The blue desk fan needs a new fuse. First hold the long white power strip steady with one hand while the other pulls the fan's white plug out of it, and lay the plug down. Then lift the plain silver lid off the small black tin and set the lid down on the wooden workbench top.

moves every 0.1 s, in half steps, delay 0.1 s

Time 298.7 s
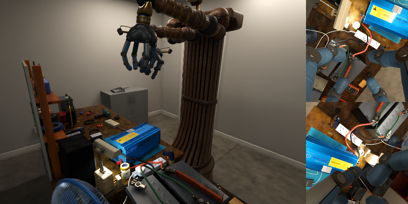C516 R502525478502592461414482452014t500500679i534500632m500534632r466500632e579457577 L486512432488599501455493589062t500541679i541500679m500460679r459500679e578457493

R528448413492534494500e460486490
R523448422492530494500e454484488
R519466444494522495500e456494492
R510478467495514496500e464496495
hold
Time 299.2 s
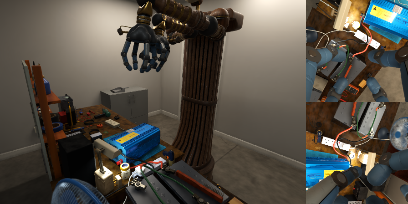C516 R508515459497591458404485475014t500500679i534500632m500534632r466500632e573454575 L486512432488599501455493589062t500541679i541500679m500460679r459500679e578457493

R502496504497500500500
R501498506
hold
hold
R501504506 L501504506
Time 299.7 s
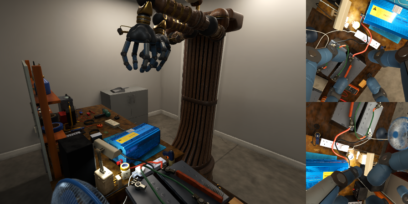C516 R508514458497590457404485476014t500500679i534500632m500534632r466500632e573453575 L486512432488599501455493589062t500541679i541500679m500460679r459500679e578457493

R501510506e481518496 L501510506e483502510
R501516506e480526497 L501516506e482510511
R501522506e481532496 L504520505e480520510
R499526504e480532497 L502526507e483526510
R499534504e480534497 L502534507e481528508
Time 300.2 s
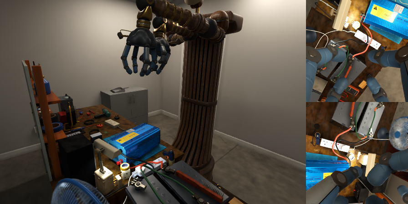C516 R508519459497590457404485476014t500500679i534500632m500534632r466500632e573457575 L486516432488599501455493589062t500541679i541500679m500460679r459500679e578461493

R501542506e480544497 L502542507e483538510
R501544506e481550496 L501542506e483542510
R501544506e481550496 L502544507e481542508
R502540504e481548496 L502540507e483540510
R502538504e480546497 L504538505e483540510
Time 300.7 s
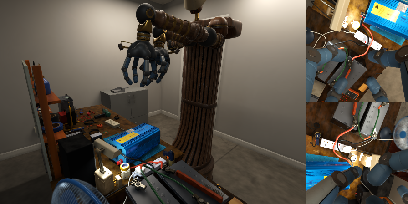C516 R508531459497590457404485476014t500500679i534500632m500534632r466500632e573468575 L486529432488599501455493589062t500541679i541500679m500460679r459500679e579472493

R501542506e480548497 L504540505e481540508
R499544504e480550497 L501544506e480542510
R499542504e480548497 L501542506e480542510
R499542504e482550497 L501542506e483542510
R501542506e482550497 L502542507e482540507
